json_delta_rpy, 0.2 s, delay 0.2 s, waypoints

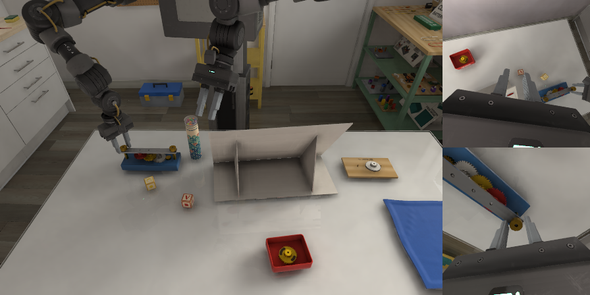R 460 -255 88, 0 0 -100, 91 -42 0, 34. L 541 125 344, 56 -16 -81, -28 -96 0, 29. Base. Camera 1126 356 758, -72 -24 -65, -27 96 -5

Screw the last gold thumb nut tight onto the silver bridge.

{"right": {"position": {"x": 0.0, "y": 0.0, "z": 0.4}, "rotation": {"roll": 0.0, "pitch": 0.0, "yaw": 28.5}}, "left": {"position": {"x": 0.0, "y": 0.0, "z": 0.4}, "rotation": {"roll": 0.0, "pitch": 0.0, "yaw": -0.5}}, "base": {"forward": -0.5, "left": 0.0, "turn_left": 0.0}}
